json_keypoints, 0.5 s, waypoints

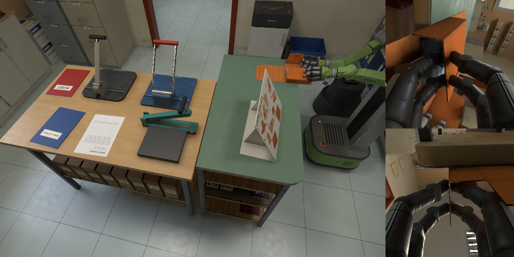R 495 -115 34, 100 2 8, -2 100 0, 0, tips 18 -5 145, 18 6 145, -18 6 146, -18 -5 146. L 492 57 47, 95 -13 -30, 31 13 94, 0, tips 18 5 146, 18 -6 147, -18 -6 147, -18 5 145. Base. Camera 907 1388 1075, 18 -58 -79, -97 -22 -6
{"right": {"points": [375.0, -117.6, 25.1, 494.8, -125.5, 34.3, 494.5, -105.5, 34.3], "thumb": [18.5, -5.3, 145.2], "index": [18.4, 5.7, 145.3], "middle": [-18.4, 5.6, 146.1], "ring": [-18.4, -5.4, 146.1]}, "left": {"points": [378.3, 72.3, 82.1, 494.9, 57.8, 56.0, 488.7, 55.3, 37.1], "thumb": [18.4, 5.2, 146.1], "index": [18.4, -6.5, 146.7], "middle": [-18.4, -6.4, 146.7], "ring": [-18.4, 5.2, 145.0]}, "base": [0.0, 0.0, 0.000]}

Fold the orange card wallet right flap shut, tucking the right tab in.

{"right": {"points": [375.3, -117.4, 25.1, 495.1, -125.2, 34.0, 494.7, -105.3, 33.9], "thumb": [18.5, 21.4, 127.2], "index": [18.4, -34.1, 113.5], "middle": [-18.4, -35.5, 113.8], "ring": [-18.4, 35.5, 113.7]}, "left": {"points": [381.9, 64.0, 85.2, 495.9, 54.5, 47.7, 488.2, 55.2, 29.3], "thumb": [18.4, -16.4, 133.6], "index": [18.4, 25.0, 126.0], "middle": [-18.4, 25.0, 126.3], "ring": [-18.4, -20.8, 128.9]}, "base": [0.3, 0.0, 0.000]}
